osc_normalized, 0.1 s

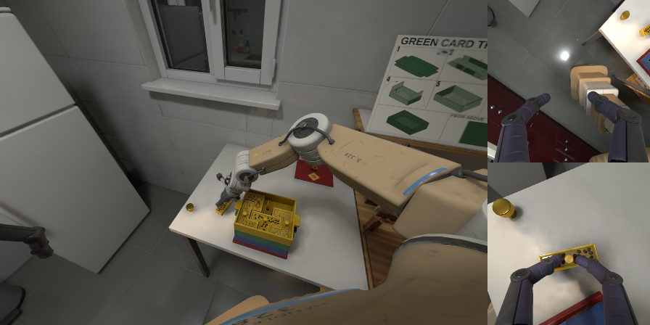R 517 -154 843, 39 13 -91, 30 -95 0, 21, tips 0 -19 146, 0 18 146. L 341 265 1165, 0 0 -100, 0 -100 0, 59, tips 0 38 146, 0 -38 146. Base. Head -26 43. Camera 92 -35 1480, 66 -32 -68, -44 -90 0

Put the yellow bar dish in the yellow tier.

[0.000, 0.001, -0.005, 0.000, 0.000, 0.000, 0.67, 0.000, 0.000, 0.000, 0.000, 0.000, 0.000, 0.000, 0.000, 0.000, 0.000, 0.000, 0.000, 0.05, 0.000, 0.000, 0.000, 0.000, 0.000, 0.000, 0.000, 0.000, 0.000, 0.000, 0.000]
